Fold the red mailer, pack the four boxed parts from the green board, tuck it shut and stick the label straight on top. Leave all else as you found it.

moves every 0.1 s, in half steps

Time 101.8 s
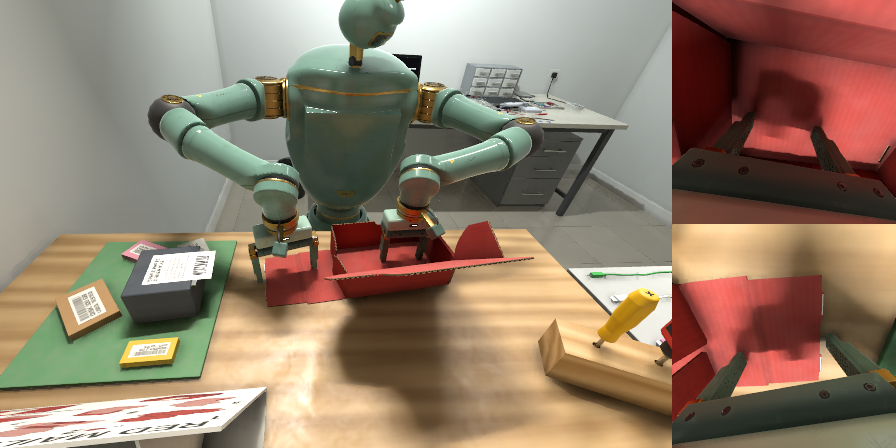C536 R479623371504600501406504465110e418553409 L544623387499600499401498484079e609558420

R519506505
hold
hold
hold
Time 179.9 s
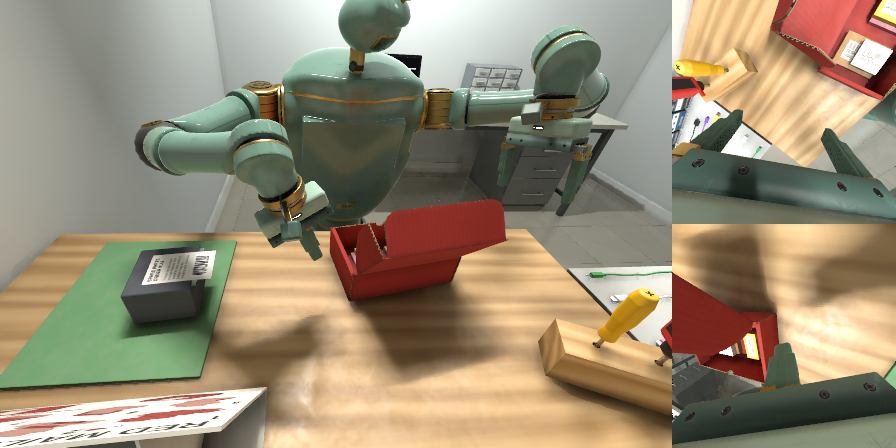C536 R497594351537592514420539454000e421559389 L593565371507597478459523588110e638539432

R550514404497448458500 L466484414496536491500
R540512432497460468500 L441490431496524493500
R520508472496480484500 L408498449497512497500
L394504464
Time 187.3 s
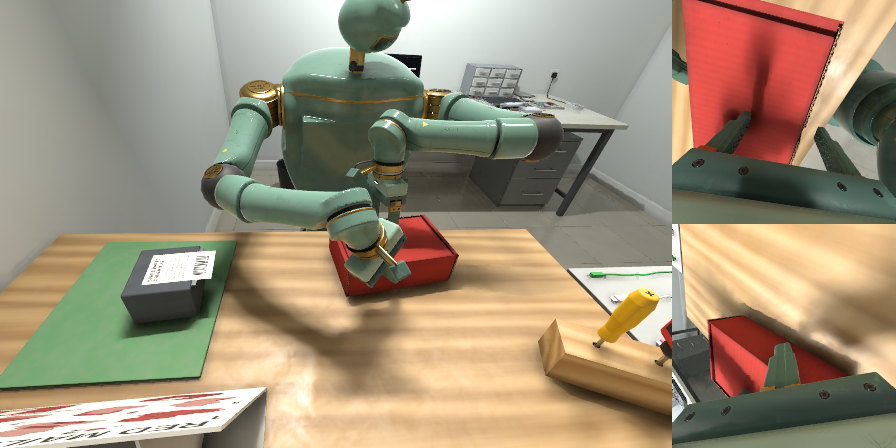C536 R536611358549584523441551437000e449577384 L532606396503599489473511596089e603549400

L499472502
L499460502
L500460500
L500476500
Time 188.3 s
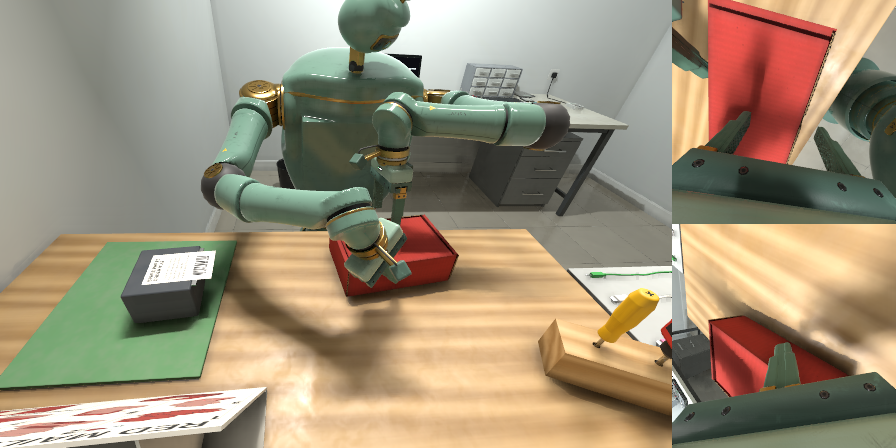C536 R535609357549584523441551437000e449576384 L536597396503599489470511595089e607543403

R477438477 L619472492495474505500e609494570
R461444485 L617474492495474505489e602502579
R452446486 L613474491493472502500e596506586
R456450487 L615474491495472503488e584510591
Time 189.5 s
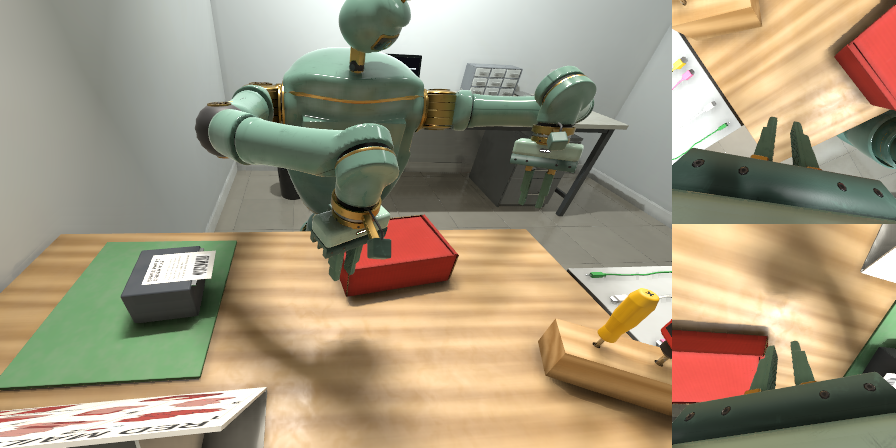C536 R505594343485599505415490448020e455546383 L608581388501598478423515562020e650549455

R421496465469518579500
R422492465465518578506
R425488464464518577500
R425488464462514575507
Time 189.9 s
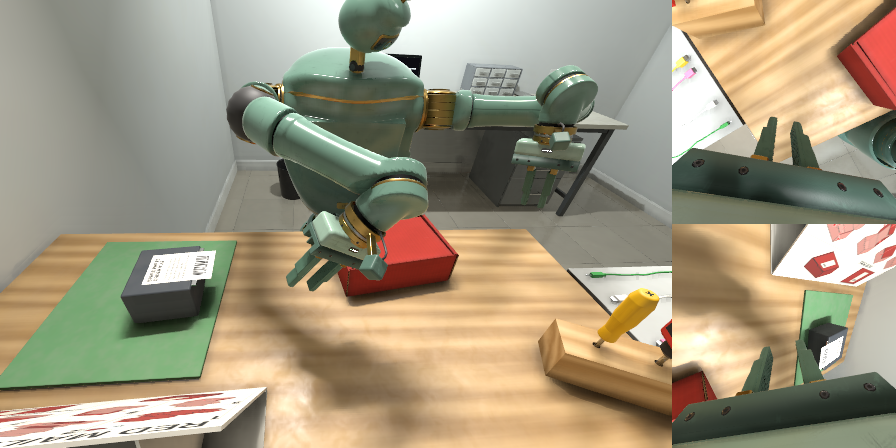C536 R488593335433573490432434468033e469541385 L608581388502597478423516562020e649549455

R426486467458510573500
R435484471459508570500
R463488483475504543500
R489496495491500516500
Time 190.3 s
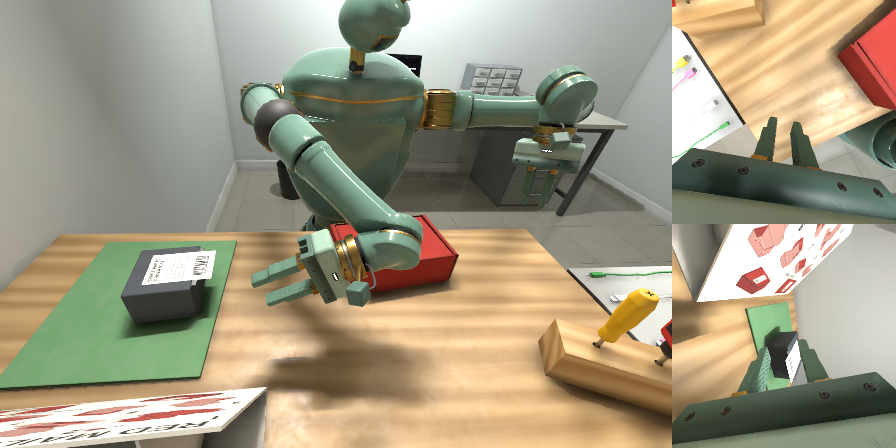C536 R475590329407533481468405493040e478546386 L608581388502598478423516562020e649549455

R498498499
hold
B499500500
B492496500
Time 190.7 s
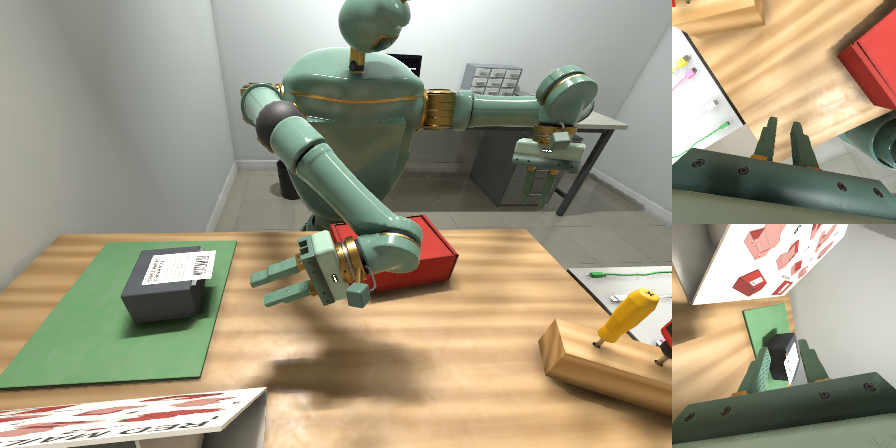C536 R475590329407531481470405493040e478546387 L608581388502597478423516562020e649549455

B479490499
B466484499
R496494507498500499500 B457479500
B453477500
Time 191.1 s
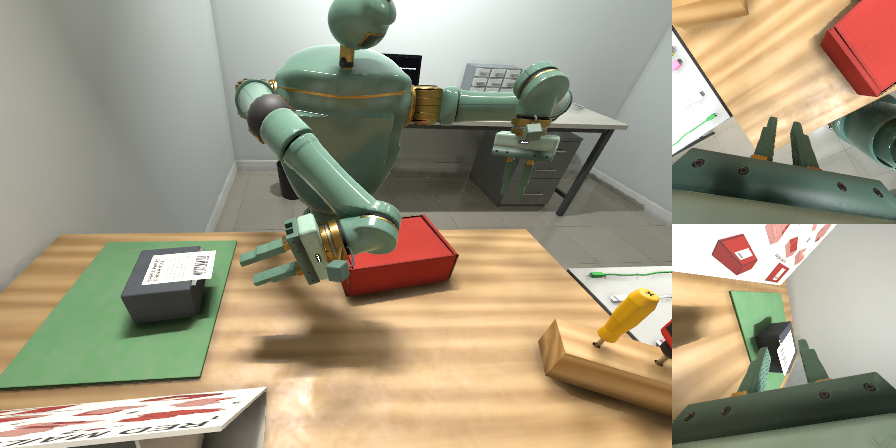C536 R467590342407531481470405494040e470546400 L600581401502597478423516562020e642549467

B456479498
B465484498
B477490499
hold
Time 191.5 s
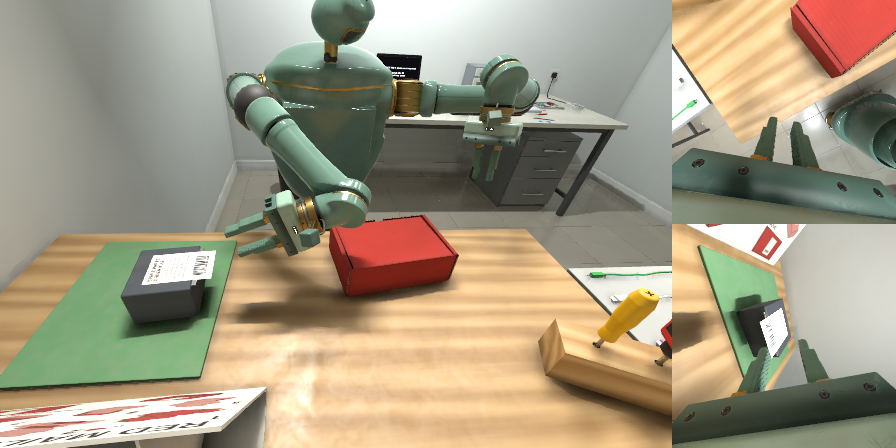C536 R457590357407531481470405494040e461546414 L591581416502597478423516562020e633549481

hold
hold
hold
hold
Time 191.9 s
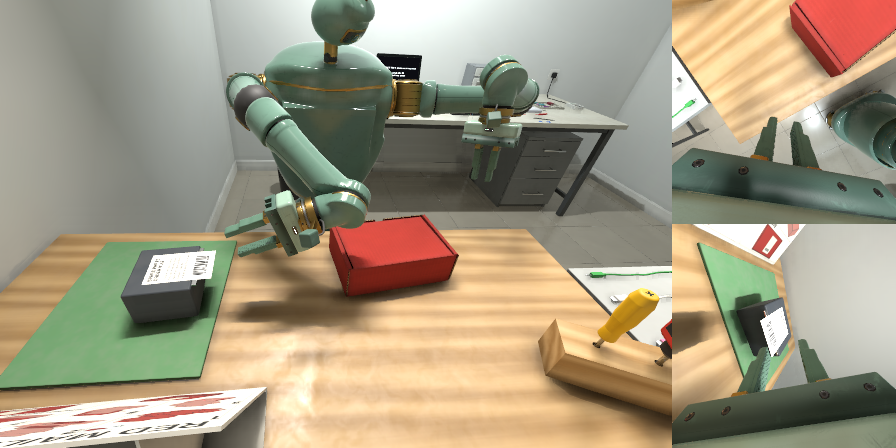C536 R457590357407531481470405494040e461546415 L591581416502597478423516562020e633549482

R499498502
hold
hold
hold
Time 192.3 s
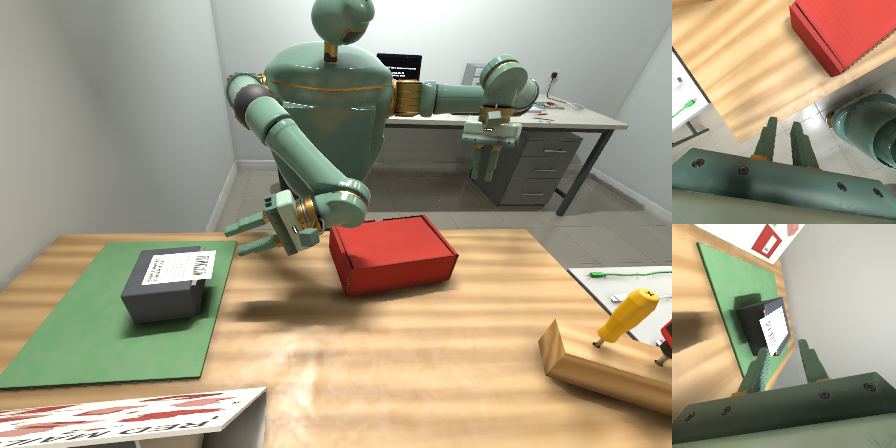C536 R457590357407531481470405494040e461546415 L591581415502597478423516562020e633549482

R484518499500500500497
R468538497500498500496
R461544497
R464538496500498500500
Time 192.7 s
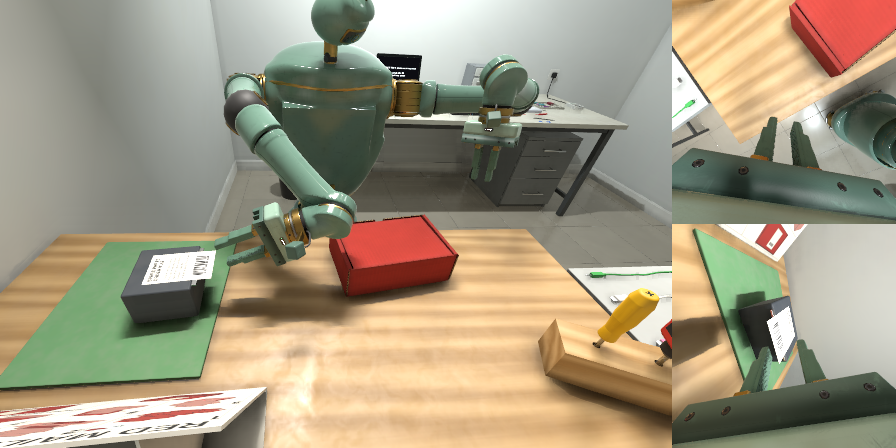C536 R451597356407531480470405493036e456549413 L591581415502597478423516562020e633549482

R468524495
R470512496
R472506496500500500497
R474506495
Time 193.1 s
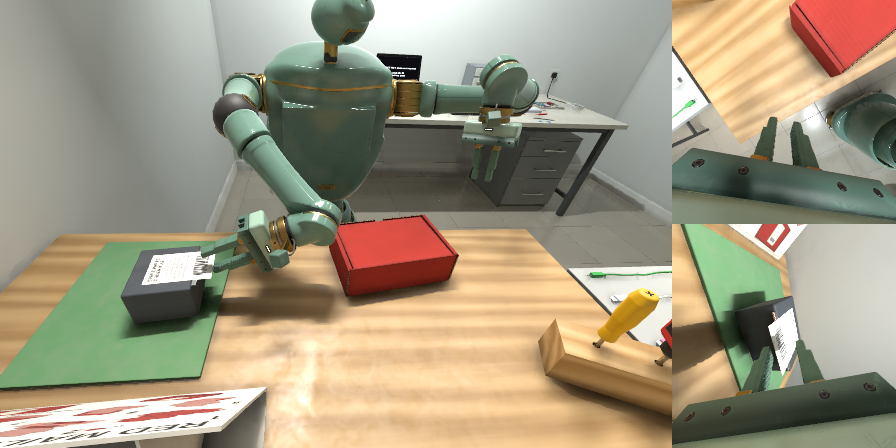C536 R444601355407531480470405493033e450550411 L591581415502597478423516562020e633549482

R482500497500500500494
R492492500
hold
hold
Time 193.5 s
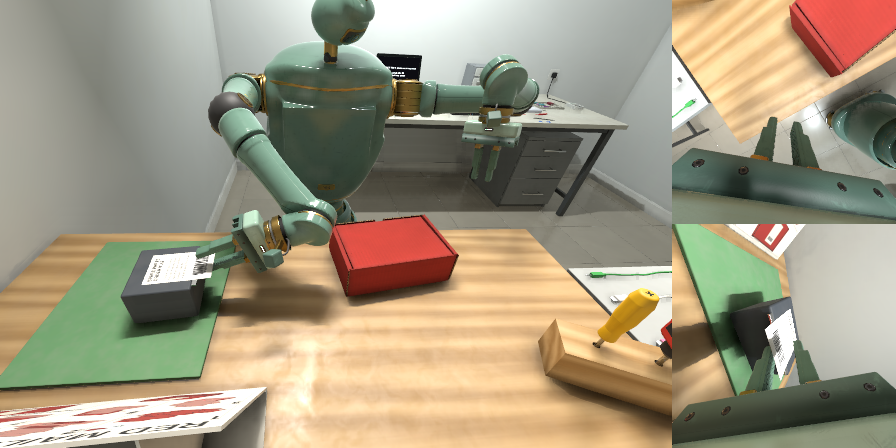C536 R443600354407530480470405493027e448550411 L591581415502597478423516562020e633549482

R500498500500500500492
hold
R501498502498500499493
hold
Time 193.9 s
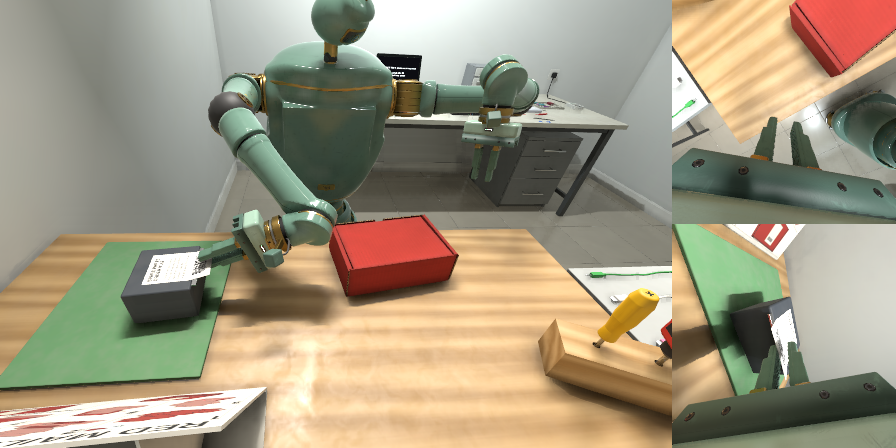C536 R443600354407531480470405494012e448550411 L591581415502597478423516562020e633549482

R501500502
R502502501
R500500500500500500488
hold
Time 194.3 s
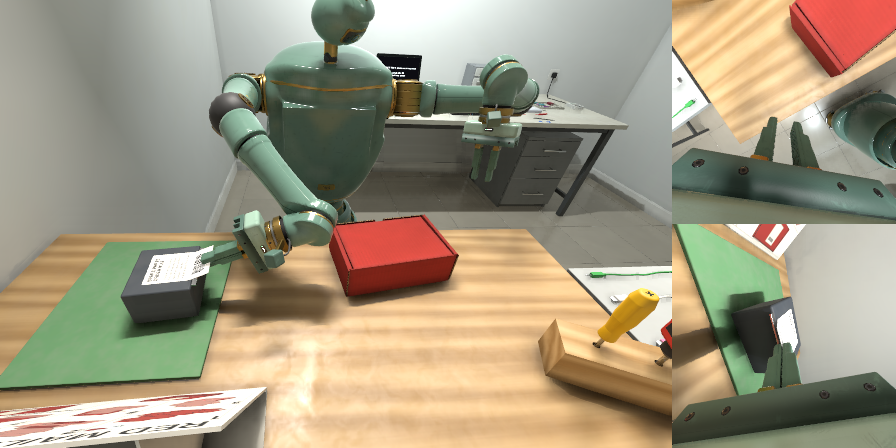C536 R443600354407531480470405494000e449550411 L591581415502597478423516562020e633549482

hold
hold
hold
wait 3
R498500501
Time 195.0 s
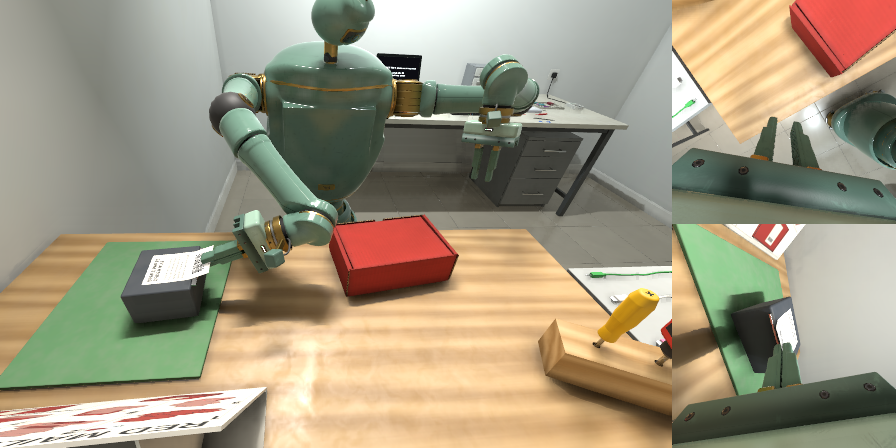C536 R443600354407531480470405494000e449550411 L591581415502597478423516562020e633549482

hold
hold
R503484503
R509468505
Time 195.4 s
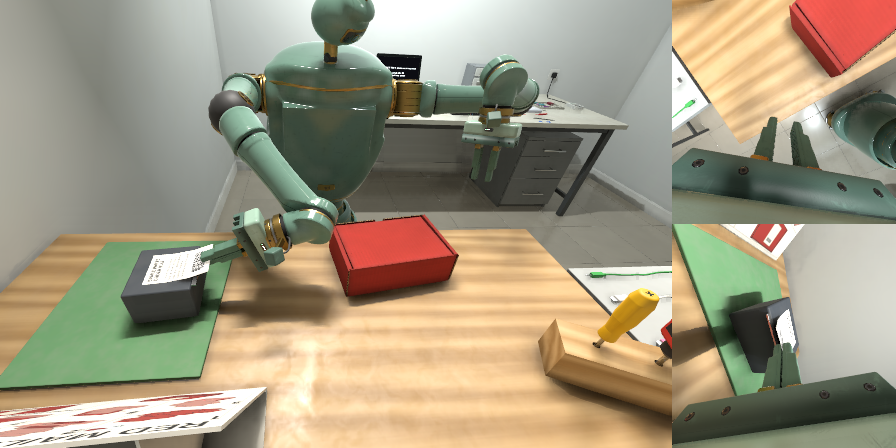C536 R443598355407531480470405494000e449549411 L591581415502598478423516562020e633549482

R515462506
R515460504
R519456505
R523448507
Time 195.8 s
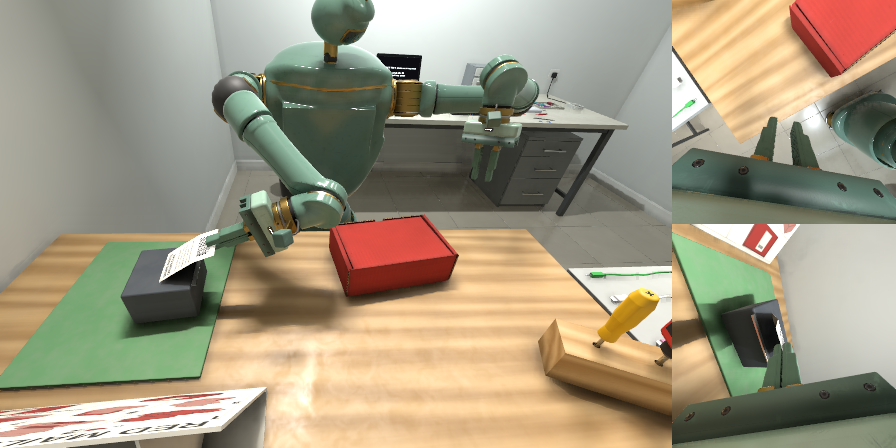C536 R448589356407531479470405494000e451543413 L591581415502598478423516562020e633549482

R527446508
R535446510500496500500
R562446524502472501500e504448516
R593448539500446500500e486434519
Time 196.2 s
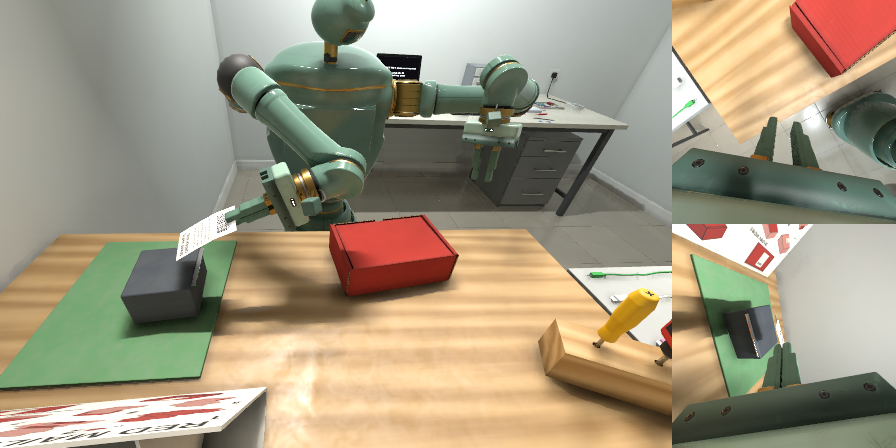C536 R459577359411531466471405489000e454533416 L591581415502598478423516562020e633549482

R611454548498434499500e489436524
R619468550500430500500e500450523
R623486551500428500500e502474513
R625500552500428500500e501504498
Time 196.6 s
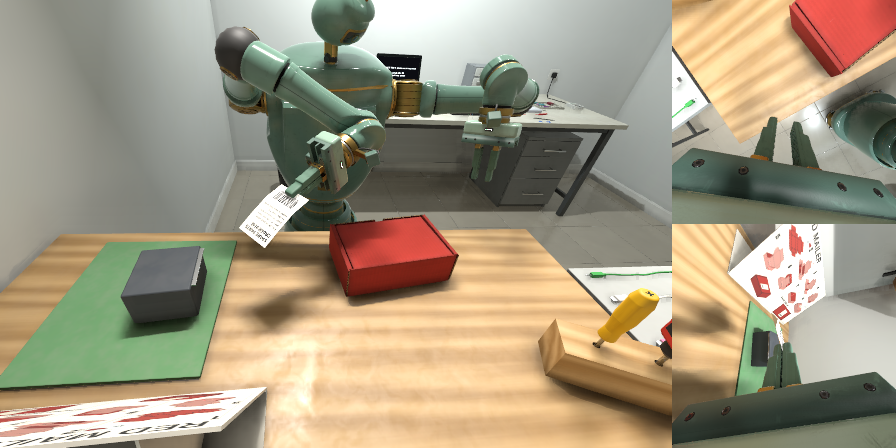C536 R486572370441531425481405476000e454523420 L591581415502598478423516562020e633549481

R628504555500428500500e507512496
R629508558500426500500e508516494
R629522559500426500500e507544483
R627534559501428498500
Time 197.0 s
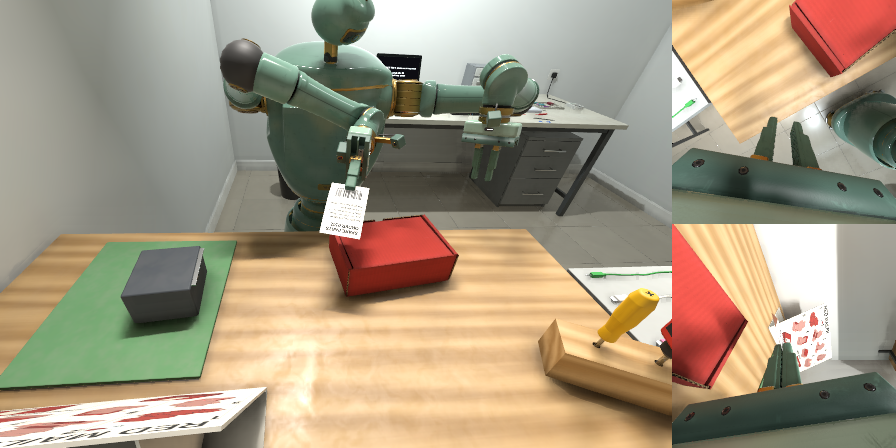C536 R514575383489531406497405469000e456528418 L591581416502597478423516562020e633549482

R622548560501430498500
R613552557500436500500e512582480
R568534538500460500500e507554490
R523512515
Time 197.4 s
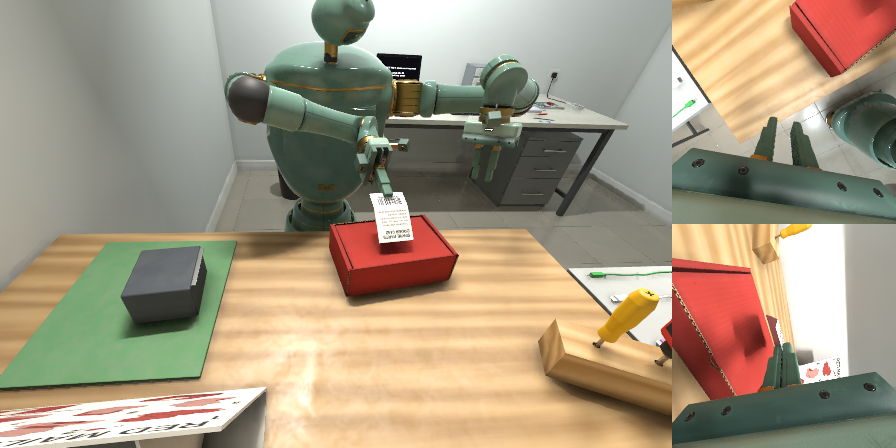C536 R533583392523531408508405470000e458542415 L591581415502597478423516562020e633549482

R503502503
hold
hold
hold
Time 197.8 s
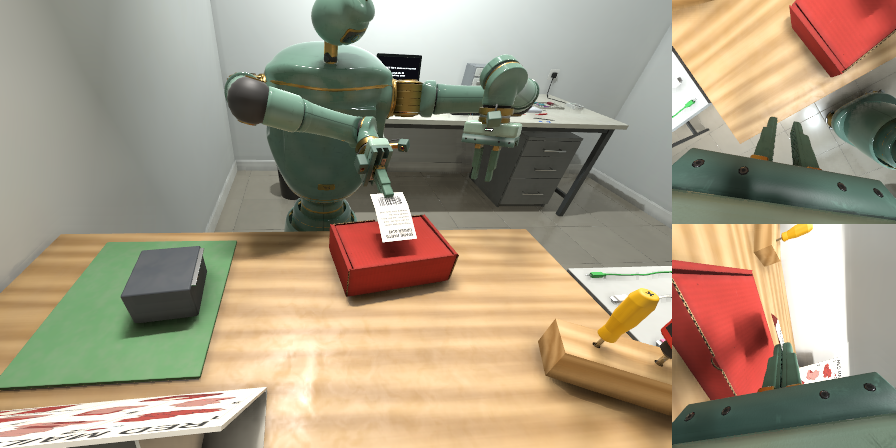C536 R533584392523531408508405470000e458543414 L591581415502597478423516562020e633549482

R499514502501498498500 L466504467507518498495
R501528502 L432512431513534498490
R501534498 L420516417516540496500
R504532501500498500500 L421514419513540498497
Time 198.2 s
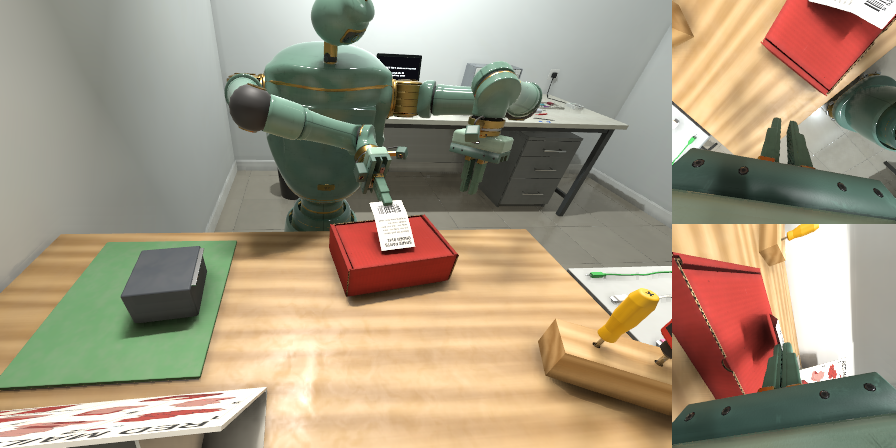C536 R534590392524531408508405470000e459546414 L577584401500599488441510580005e626547464

R503530505 L422512422511542497500
R499530502 L420512421513542498495
R498530501 L421512419514540496500
R498528506 L424516424511538497500
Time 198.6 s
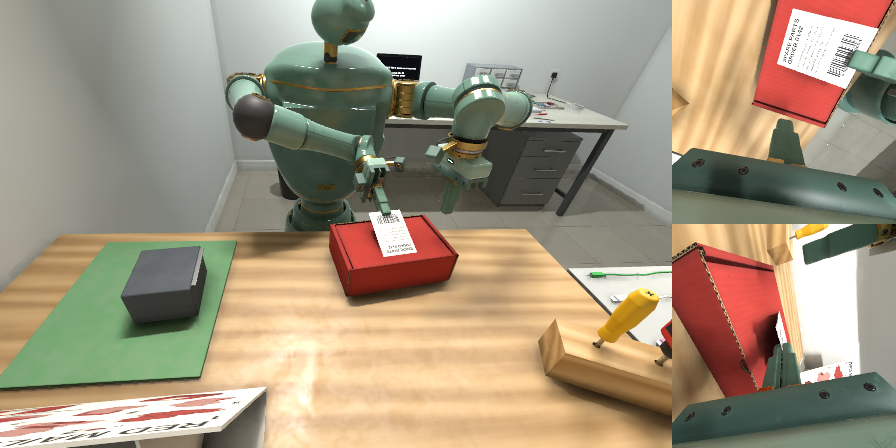C536 R534597393525531408508405470000e460551414 L560587384500600499469501595000e608547441

R498528506 L430524445505524497500
R498526506 L439532466498508499500
R500516506 L444536476494500500500
R501504504 L446540478494500498500
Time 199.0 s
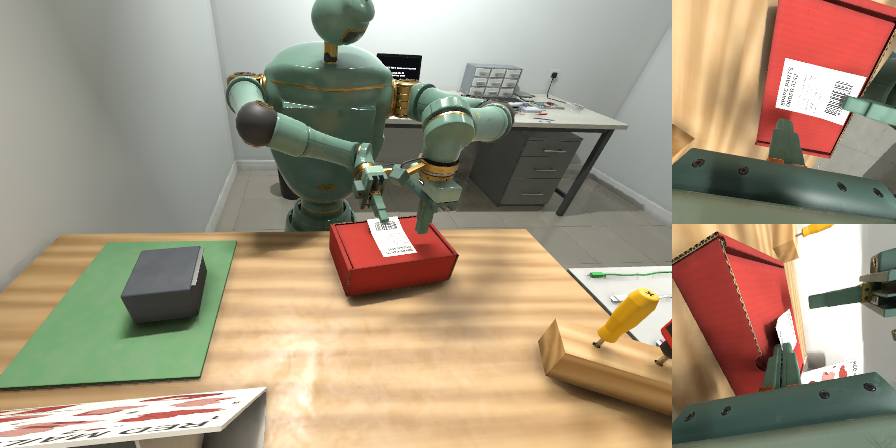C536 R534601393525531408508405470000e461554414 L546594376500600499475501597000e594550431

L459544484
L476548491
L490542497498500501500
L498528499
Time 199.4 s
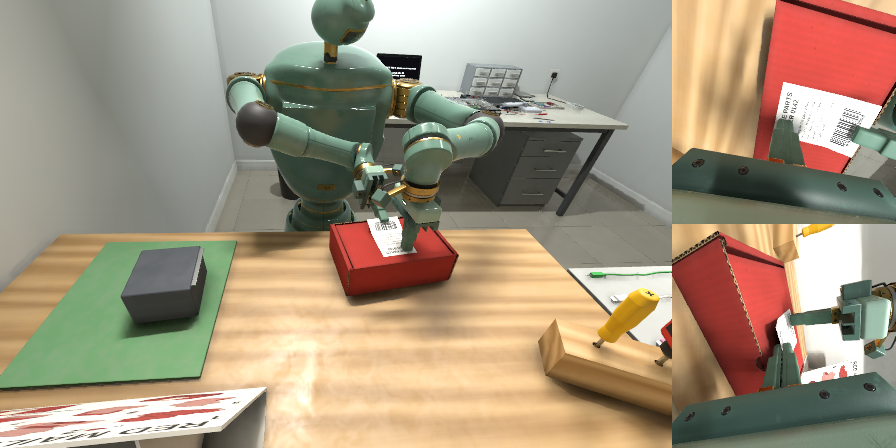C536 R534601393525531408508405470000e461555414 L542604374500600498476502597000e589557429

L499514502
hold
hold
R499494502500500500514e502490501
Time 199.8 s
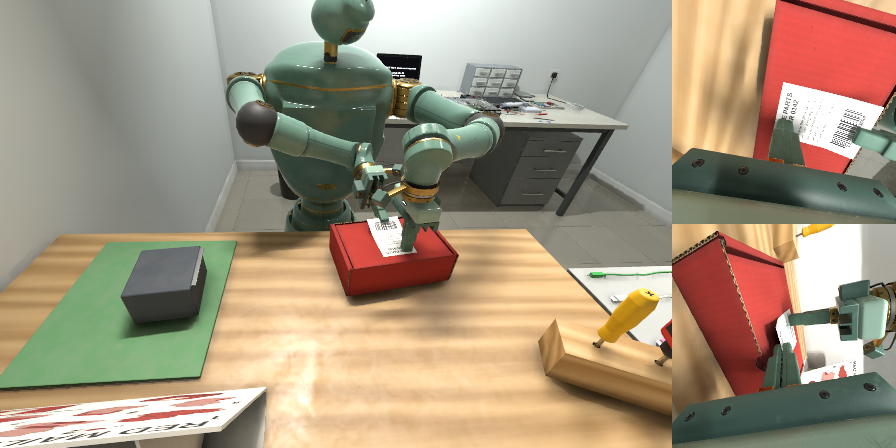C536 R534601393525531408508405470002e461554414 L542604374500600497476503597000e590557429

R499490502
R500492500
R500496500
R498498508 L499508502
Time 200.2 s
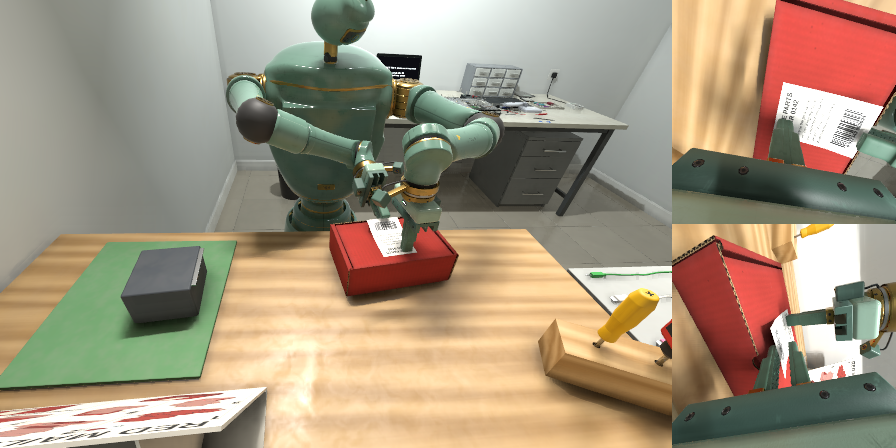C536 R534600394525531408508405470014e461553414 L542604374500600497476503597000e590557429

R495498517
R493498523
R493498523
R494498521
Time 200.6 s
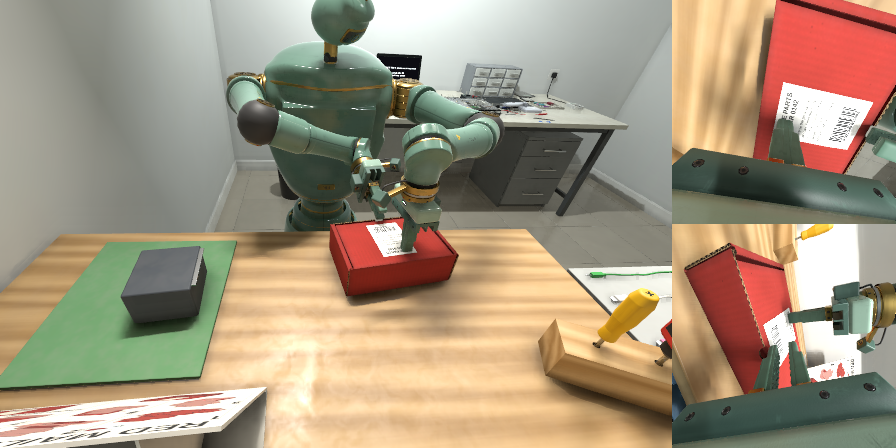C536 R532599399525531408508405470014e461554414 L542604374500600497476503597000e590557429

R490494522500500500513 L499506502
R468478518506502502500 L499496502
R442460513513502504510 L498484501500500500510
R429456501517502505500 L486482506498500499509
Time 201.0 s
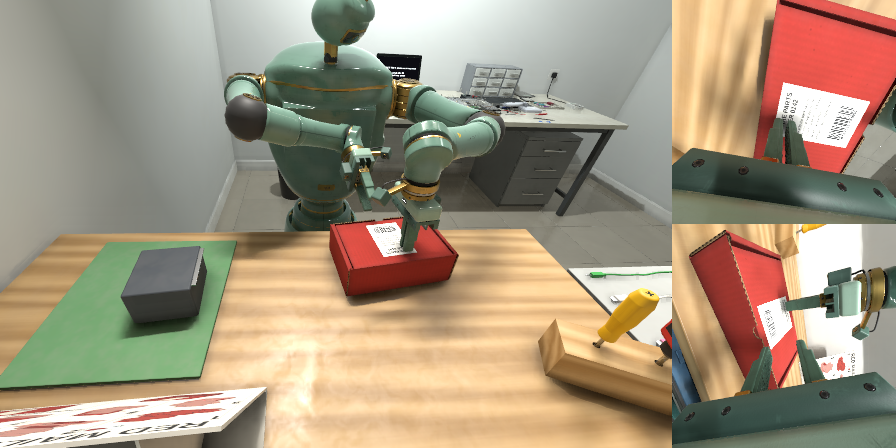C536 R523594402524538411509407463035e456551413 L541602374500600497476503597010e590556429

R425462487519502505505 L473490513500500500514
R424470476519502505500 L467504514504500499500
R423472470519500505505 L468512512
R423474470521500506500 L479512509504500501500
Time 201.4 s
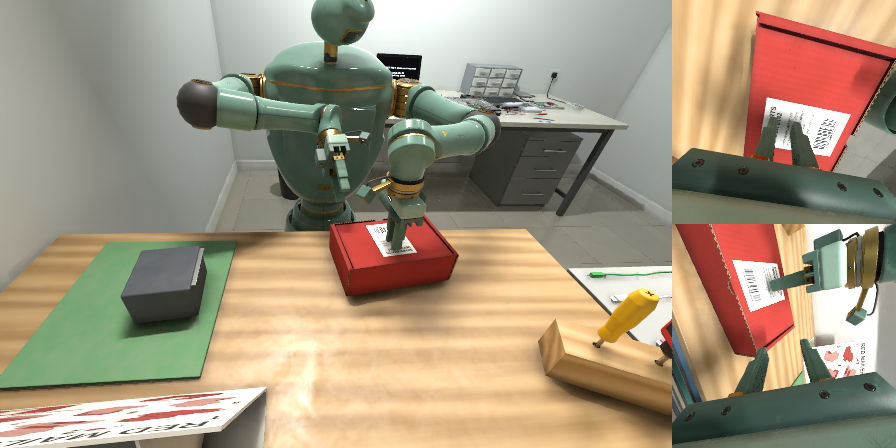C536 R507587397522552417513415450045e434545411 L534603377501600499476501597020e587556427

R423472472519500505505 L493510504
R425472472519500505500 L499510502
R430474474519502505500 L501508502498500499500
R457484484512502503500 L502508501494500498500
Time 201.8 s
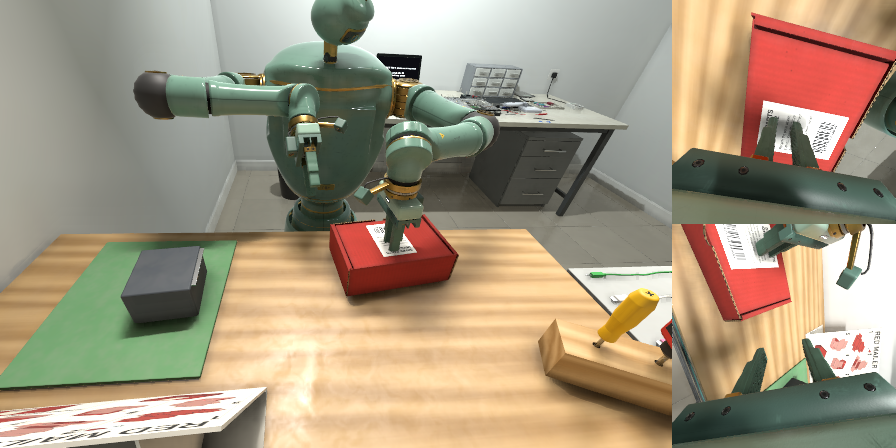C536 R491582391519564425516423438050e411543416 L534604377500600498476502597020e586556427

L501506502492500498500
R500500500 L500496506494500498500
L498488516
L491490539504500501500
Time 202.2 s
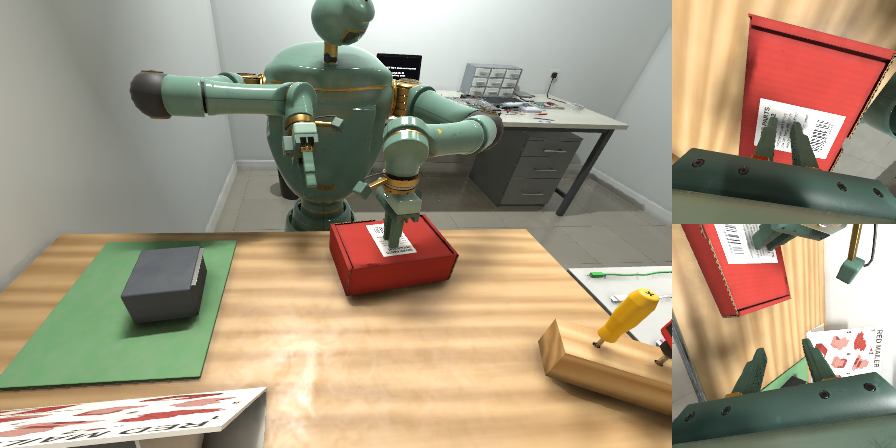C536 R490582391519564426516423438050e409543416 L533603380501600495476505597020e588556428

L484500556510500503500
L491508539
L496508513504500501500
L499508504
